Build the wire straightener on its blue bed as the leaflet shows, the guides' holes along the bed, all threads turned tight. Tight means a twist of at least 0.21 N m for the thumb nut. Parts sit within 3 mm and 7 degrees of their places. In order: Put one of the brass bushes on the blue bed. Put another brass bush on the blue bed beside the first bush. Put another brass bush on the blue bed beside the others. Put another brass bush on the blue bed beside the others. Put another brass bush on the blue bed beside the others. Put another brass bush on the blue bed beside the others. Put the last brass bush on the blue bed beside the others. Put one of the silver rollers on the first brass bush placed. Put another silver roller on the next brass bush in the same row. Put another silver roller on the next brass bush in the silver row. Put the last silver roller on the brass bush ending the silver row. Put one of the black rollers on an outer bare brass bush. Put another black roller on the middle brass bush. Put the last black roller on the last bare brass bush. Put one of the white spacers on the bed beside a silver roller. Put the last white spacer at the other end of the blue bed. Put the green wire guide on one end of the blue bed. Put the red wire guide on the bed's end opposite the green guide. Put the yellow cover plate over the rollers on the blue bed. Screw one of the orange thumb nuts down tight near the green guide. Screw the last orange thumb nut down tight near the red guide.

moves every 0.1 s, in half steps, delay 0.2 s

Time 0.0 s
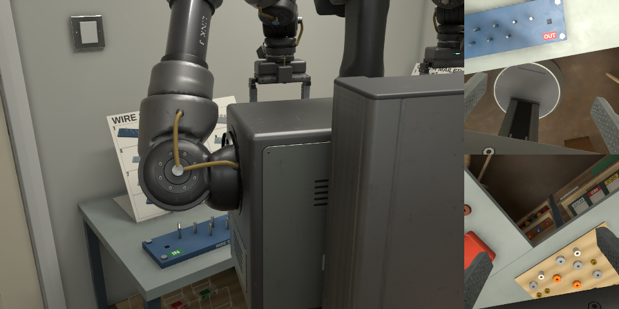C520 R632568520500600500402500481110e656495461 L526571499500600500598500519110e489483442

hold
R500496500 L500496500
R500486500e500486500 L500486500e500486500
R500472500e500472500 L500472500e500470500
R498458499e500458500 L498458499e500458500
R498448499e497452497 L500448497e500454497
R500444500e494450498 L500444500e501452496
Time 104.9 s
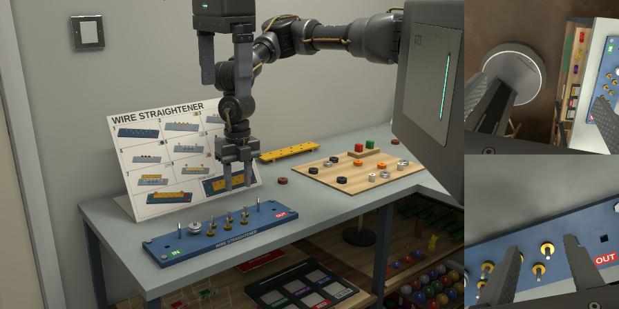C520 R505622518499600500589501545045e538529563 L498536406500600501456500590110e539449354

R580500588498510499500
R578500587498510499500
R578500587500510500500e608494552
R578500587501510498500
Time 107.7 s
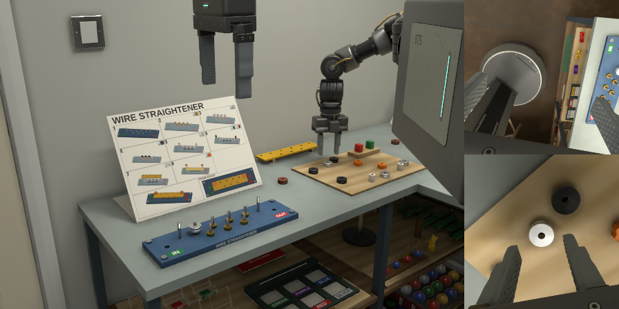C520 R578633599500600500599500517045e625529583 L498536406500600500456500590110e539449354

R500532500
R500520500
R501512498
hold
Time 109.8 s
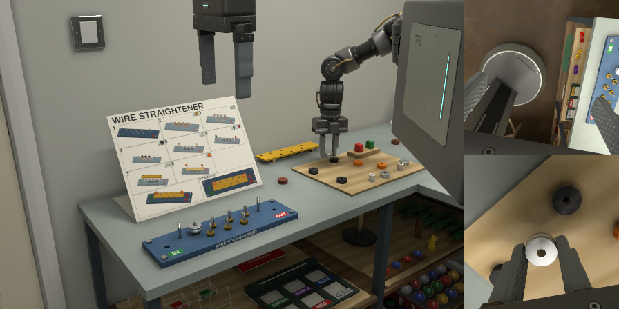C520 R577628598500600500599500517030e628528582 L498536406500600500456500590110e539449354

R428490415498490499500
R424500410498490499500
R423500409500490500500
R424500410500488500500
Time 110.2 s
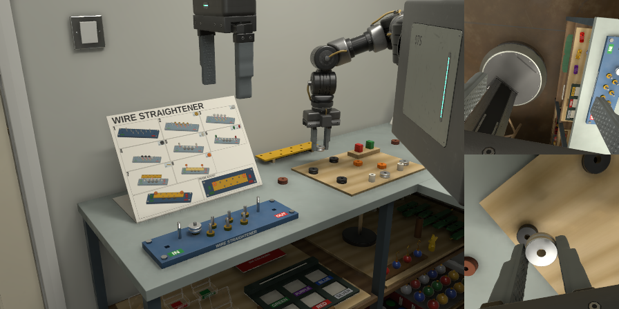C520 R564623584500600500597500523030e617528585 L498536406500600500456500590110e539449354

R423500409500488500500
R423500411500488500500
R423498409500490500500
R423498409500490500500e383506487
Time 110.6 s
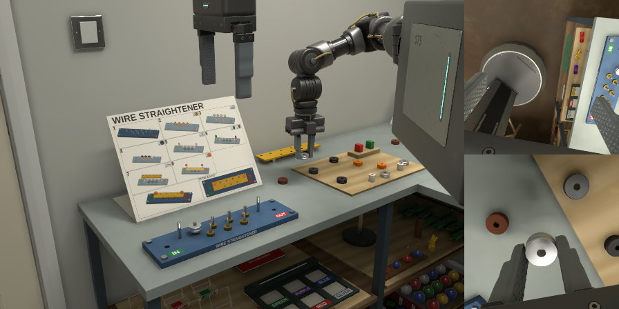C520 R549623565500600501595500531030e597531586 L498536406500600500456500590110e539449354

R423498409499488502500e376502476
R423498411499488502500
R426500411498490499500
R423500409498490499500e377492451
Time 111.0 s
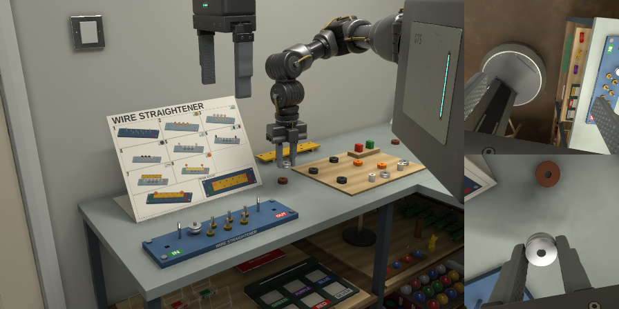C520 R533623547500600500592500538030e573532582 L498536406500600500456500590110e539449354

R424500410500488500500e383490443
R421498410502488501500e388488437
R424498410499490502500e393484428 Le502502501
R423498411500490500500e401482422
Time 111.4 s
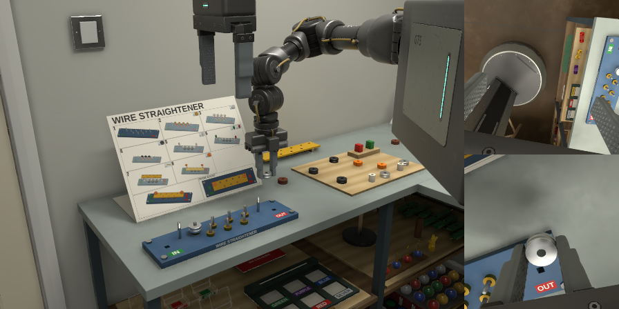C520 R517623529500600500589500545030e548531571 L498536406500600500456500590110e539449354

R423496411499488502500e410488421
R426502411500488500500
R426500411500490500500
R431502418500492500500
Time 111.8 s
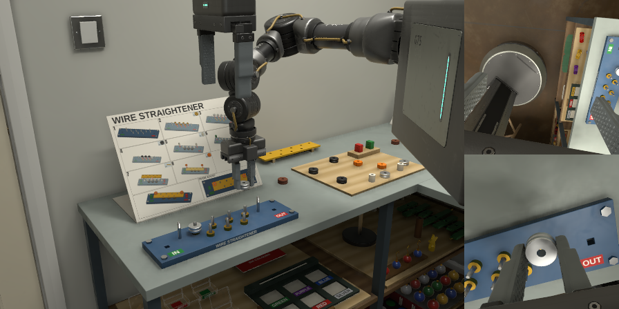C520 R501623511500600500585500552030e529528554 L498536406500600500456500590110e539449354

R440506428499494502500
R454508446
R468508463
R484506481
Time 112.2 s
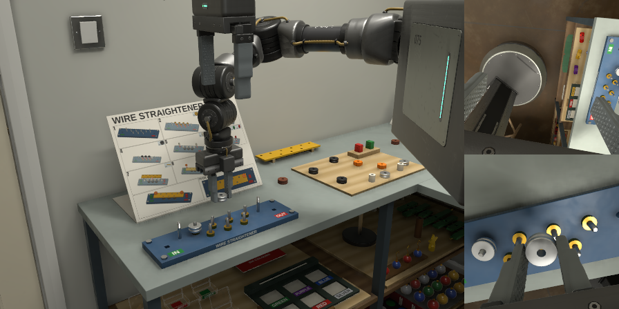C520 R488624495500600500583500557030e518530539 L498536405500600500456500590110e539449354

hold
hold
R500498500
hold
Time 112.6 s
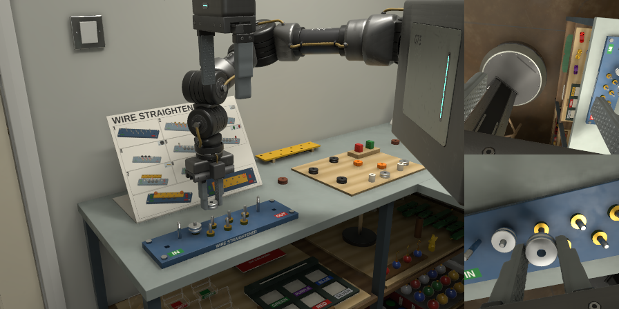C520 R485625491500600500582500557030e517531537 L498536406500600500456500590110e539449354

R500506500
R501518498
R501528498
R501530498
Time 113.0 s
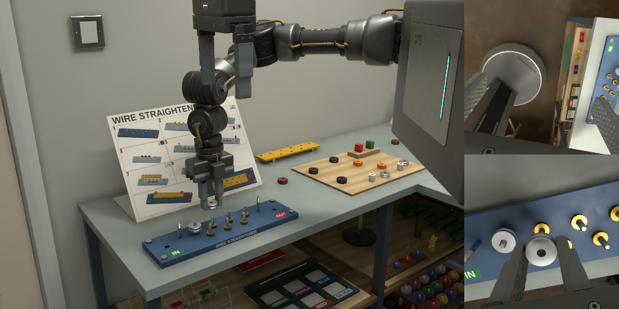C520 R485626491500600500582500557030e517532536 L498536406500600500456500590110e539449354

R503530500
R500532500
R500530500
R500524500
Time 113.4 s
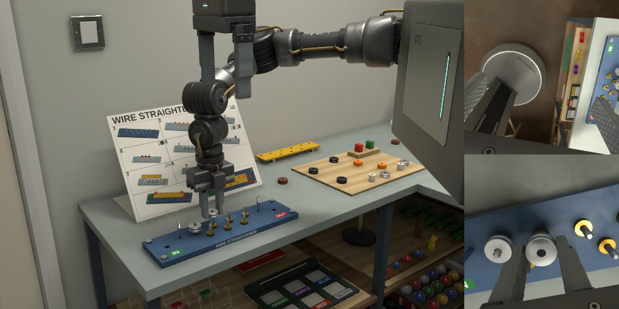C520 R485633491500600500582500557030e516536535 L498536406500600500456500590110e539449354

R500516500
hold
hold
hold
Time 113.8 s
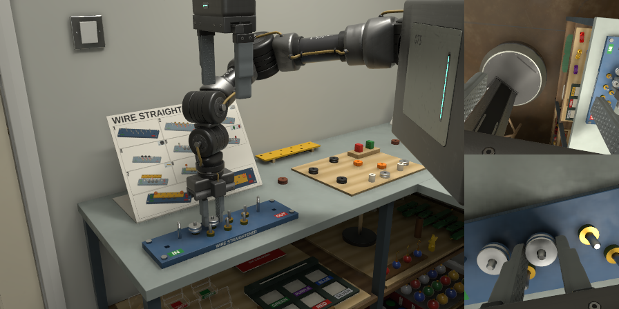C520 R485637491500600500582500557030e516539535 L498536406500600500456500590110e539449354

R500498500500500500510
R500498500500500500507
hold
hold
R502492501e495490496
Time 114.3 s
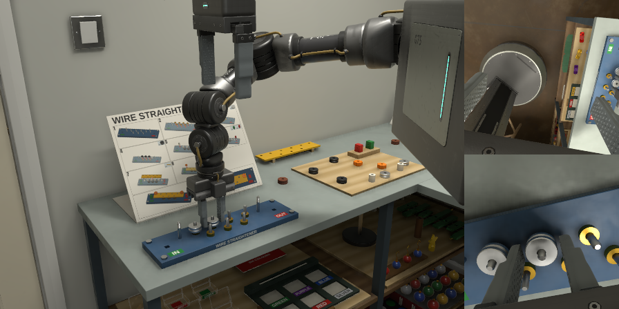C520 R485637491500600500582500557037e516539535 L498536406500600500456500590110e539449354

R502476501
R501456498
R503440500
R514442512500498500508
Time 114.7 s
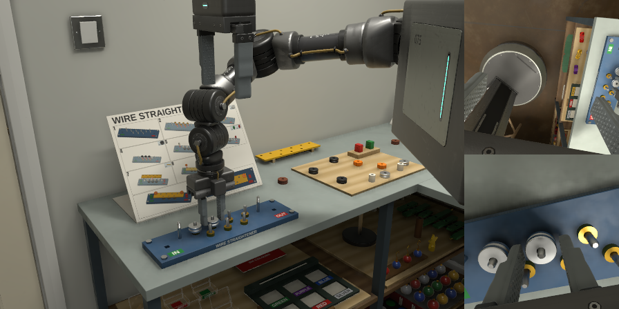C520 R485634491500600500582500557037e516535535 L498536406500600500456500590110e539449354

R531456534
R554476556501500498500
R572490573
R581498581
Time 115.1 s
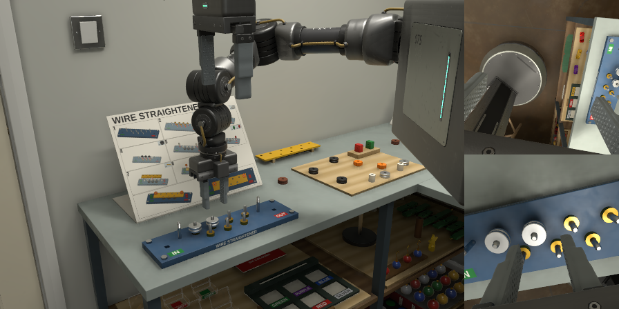C520 R489623495500600500582500557045e521529544 L498536405500600501456500590110e539449354

R582500582e574494586
R583500578e575494579
R583500578e583496575
R585500577e588496572
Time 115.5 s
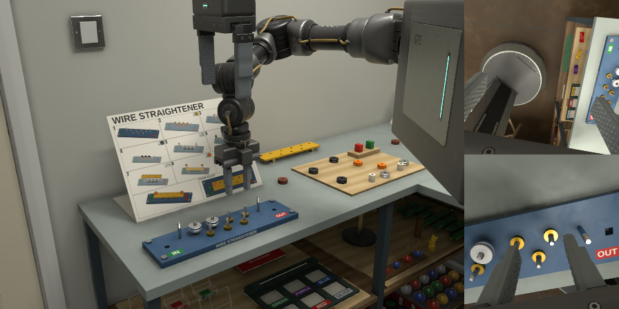C520 R505623512500600500582500557045e535529561 L498536406500600500456500590110e539450354

R587500576
R589500575
R588500572
R590500570
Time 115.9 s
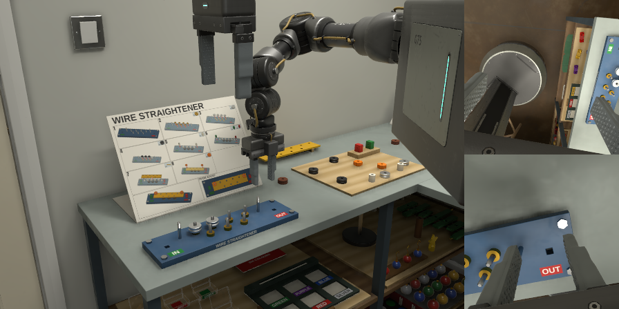C520 R523623527500600500582500557045e555529575 L498536406500600501456500590110e539449354

R592500567
R594500566500500500500
R596500563
R597500561
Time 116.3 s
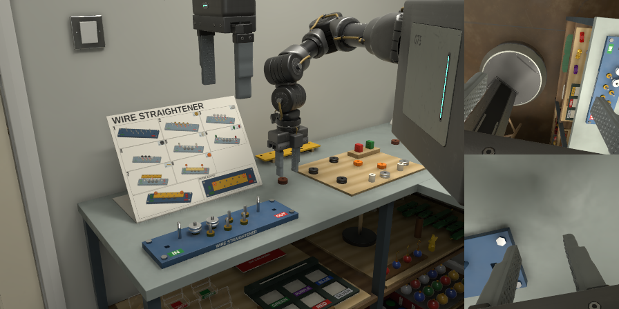C520 R541623541500600500582500557045e581530584 L498536406500600501456500590110e539449354

R601500557
R601500551
R603500545
R607500543e640484474
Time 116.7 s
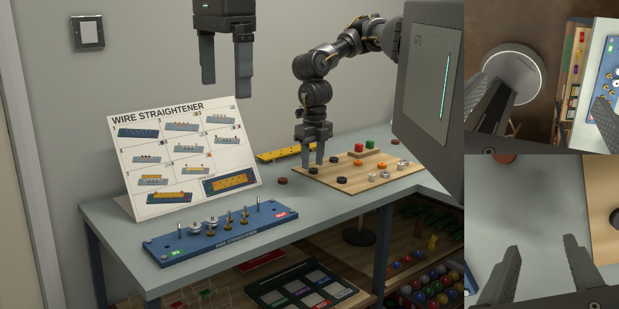C520 R561623553500600500582500557045e610531585 L498536406500600500456500590110e539449354

R610498538
R609498535
R608500533
R609502535e621488434
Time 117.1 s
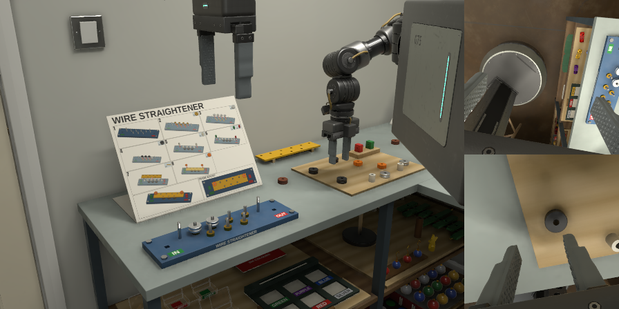C520 R583623562500600500582500557045e638527578 L498536406500600500456500590110e539449354

R609502535e614490426
R599508529e591494433
R586518525e569502443
R564524520e546506458 Le503500500
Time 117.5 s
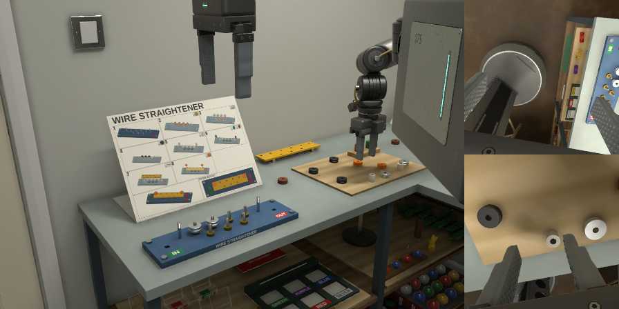C520 R606623569500600500582500557045e661525564 L498536406500600501456500590110e539449354

R545526515e530512473
R528518508e516508484
R513510503
hold
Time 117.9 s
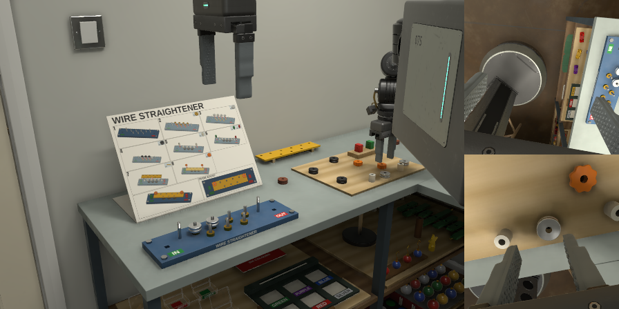C520 R618628572500600500582500557045e668527557 L498535406500600500456500590110e539449354

hold
hold
R497510500
R496522502
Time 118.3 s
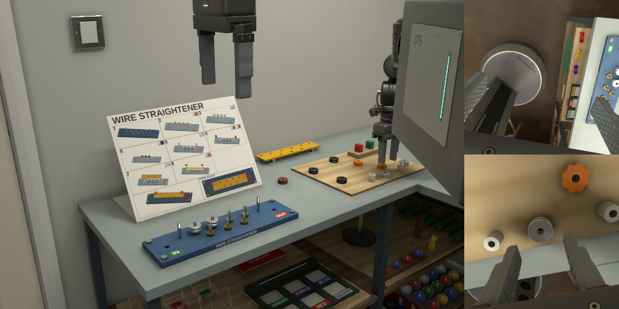C520 R619628572500600500582500557045e668527557 L498536406500600500456500590110e539449354

R499538502
R500548500
R500544500
R500532500
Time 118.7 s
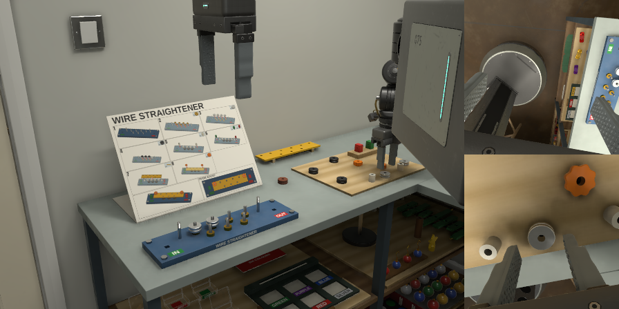C520 R618635573500600500582500557045e667532558 L498536406500600500456500590110e539449354

R500520500
R498512499
R500506500
R500502500
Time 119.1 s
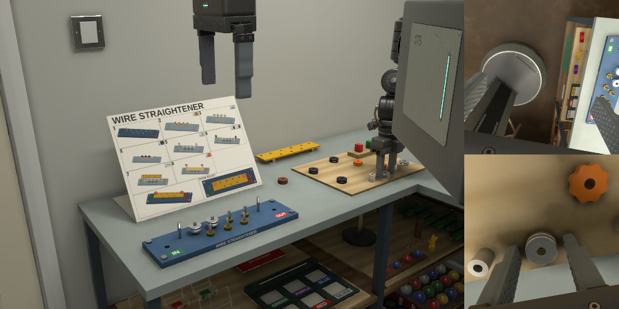C520 R618640573500600500582500557045e666535559 L498536406500600500456500590110e539449354

hold
R500498500500500500475
hold
hold
hold
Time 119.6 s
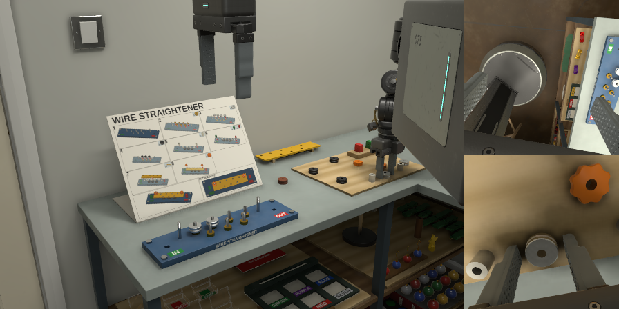C520 R618641573500600500582500557038e666535559 L498536406500600500456500590110e539449354

hold
hold
R500484500e507494495
R500466500
R500440497
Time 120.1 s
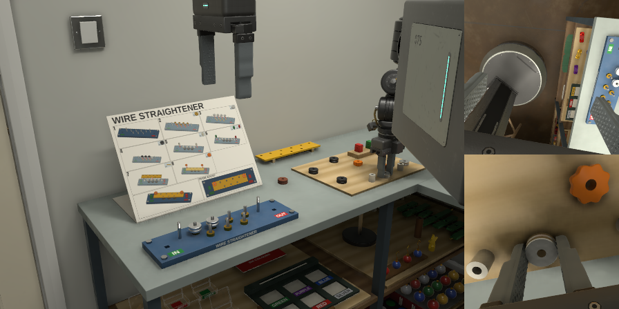C520 R618640573500600500582500557031e666535559 L498536406500600500456500590110e539449354

R493422496
R474428491e489456509
R446448483
R417472477
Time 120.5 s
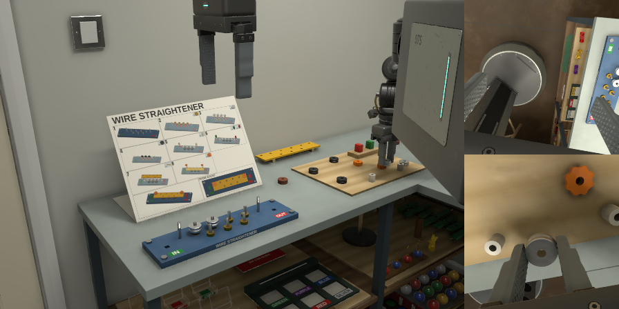C520 R616626572500600500582500557031e667525559 L498536406500600500456500590110e539449355

R397486473
R390498470e400518572
R389500467
R392498464
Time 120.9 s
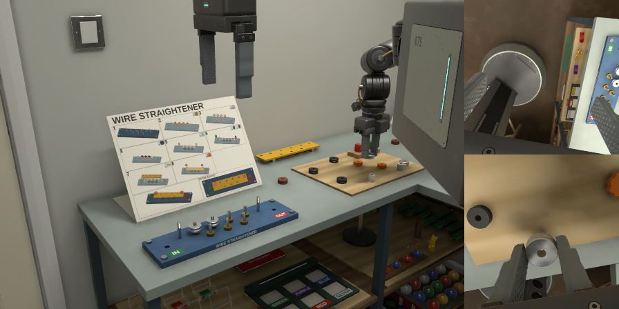C520 R598623567500600500582500557031e651526571 L498536406500600500456500590110e539449355

R394498461
R393500459
R393500457
R394500455
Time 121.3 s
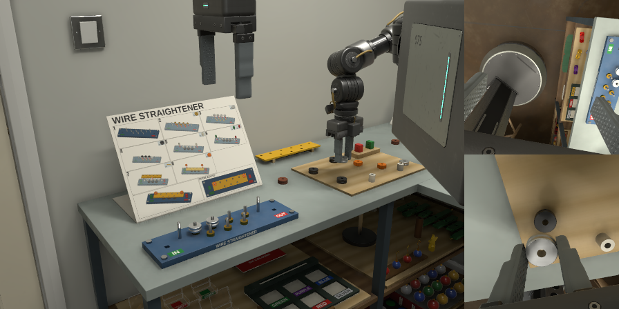C520 R576623559500600500582500557031e625528583 L498536406500600500456500590110e539449355

R395498454
R398498450
R400498447
R401500443e364504482
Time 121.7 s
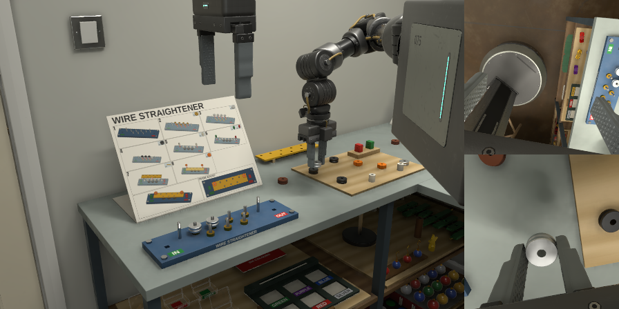C520 R554623550500600500582500557031e597531586 L498536406500600500456500590110e539449355

R403498439
R405498436
R412500428e379494458
R417498425e384490449
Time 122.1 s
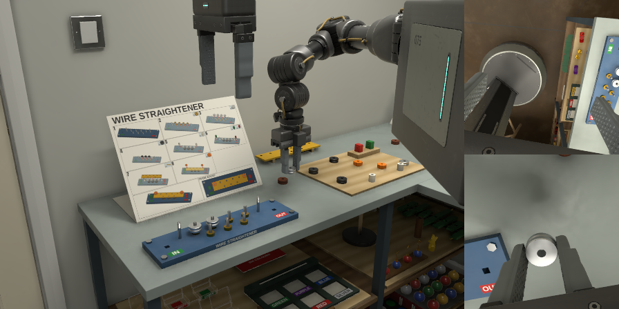C520 R534623538500600500582500557031e570532581 L498536406500600500456500590110e539449355

R420496422e389488443
R422498419e391486434
R422500416e394482427
R419498416e403486423
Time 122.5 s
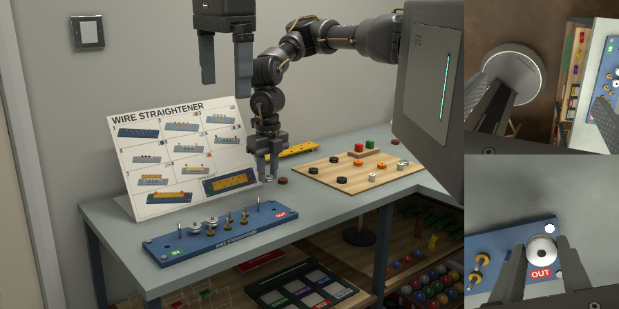C520 R518623522500600500582500557031e546530569 L498536406500600500456500590110e539450355

R425500418
R431504426
R441508437
R456510453
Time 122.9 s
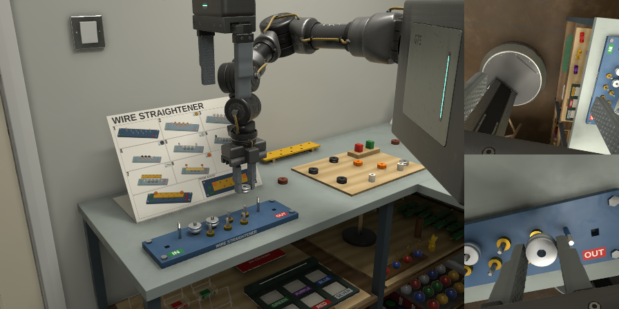C520 R502623506500600500582500557031e529528554 L498536405500600500456500590110e539449355

R470508467
R484504481
hold
hold
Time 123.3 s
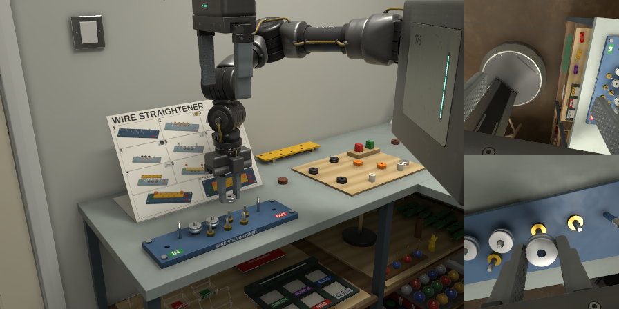C520 R495625499500600500582500557031e522530546 L498536406500600500456500590110e539449355

hold
hold
R500514500
R500526500
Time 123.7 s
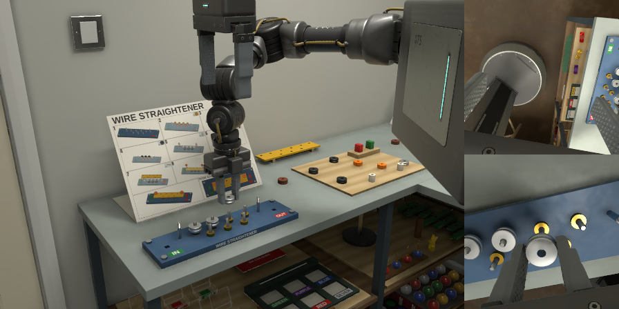C520 R495625498500600500582500557031e522530546 L498536406500600500456500590110e539449354

R503532500
R500528500
R500530500
R500530500
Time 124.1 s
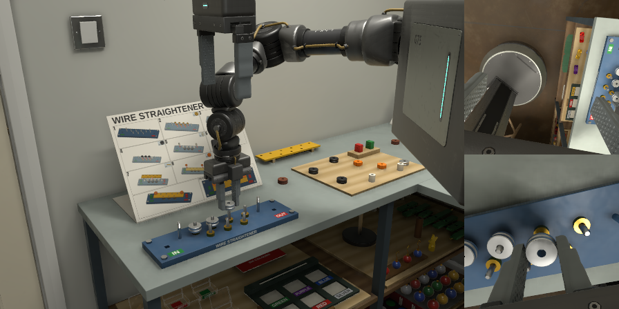C520 R495631498500600500582500557031e522534545 L498536406500600500456500590110e539449354

R501528498
R500522500
hold
hold
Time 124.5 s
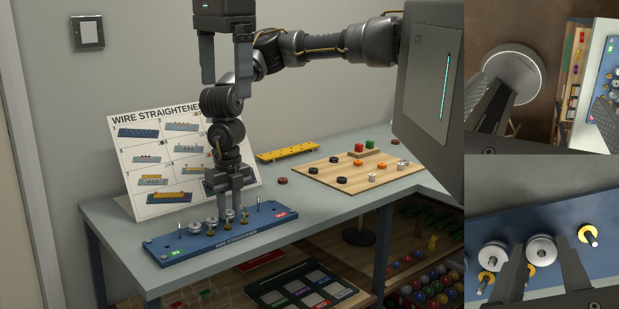C520 R495636498500600500582500557031e522538544 L498536406500600500456500590110e539449354

hold
R503500500500500500510
R501500498500500500507
R500500500
hold
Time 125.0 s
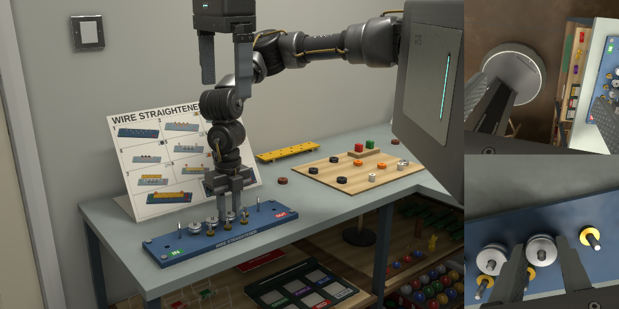C520 R495637498500600500582500557037e522538544 L498536406500600500456500590110e539449354

R500490500
R500474500e497476500
R502454501
R503438503
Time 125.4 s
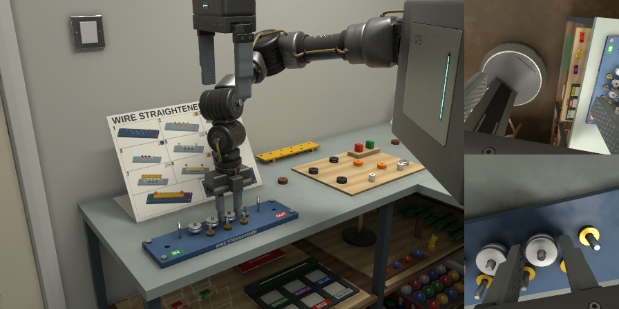C520 R495635498500600500582500557038e522537544 L498536406500600500456500590110e539449354

R517440514500500500508
R541458535
R567478557
R584492571
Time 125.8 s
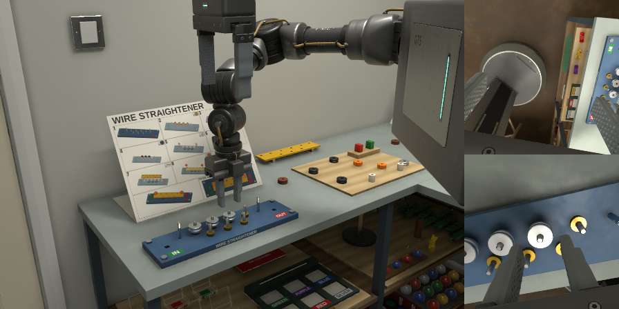C520 R497624500500600500582500557038e525529550 L498536405500600501456500590110e539449354

R590498576
R593500579
R593500576e593496573
R591500575
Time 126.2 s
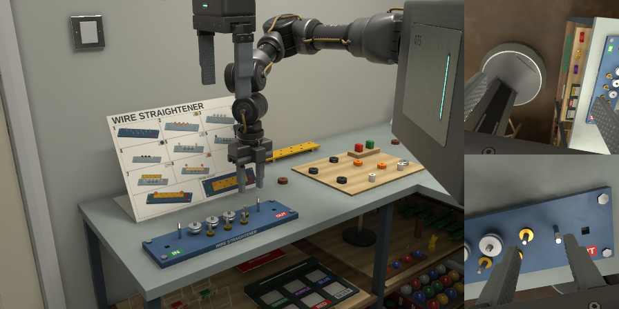C520 R514623514499600500582501557046e541529566 L498536406500600500456500590110e539449354

R591500575
R593500576
R596500576
R596500573
